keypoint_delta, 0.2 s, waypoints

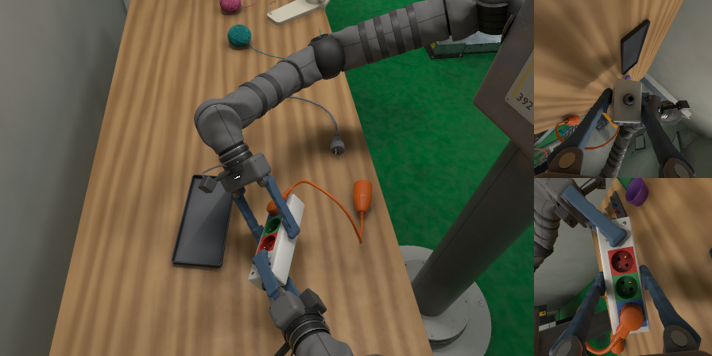R 11 713 398, 46 62 -64, -74 66 11, 63. L -2 711 326, -33 41 85, -61 -78 14, 42. Camera 845, -1 80 60, 100 1 0

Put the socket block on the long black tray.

R500500500493506501507493499 L500500500476466505524529495
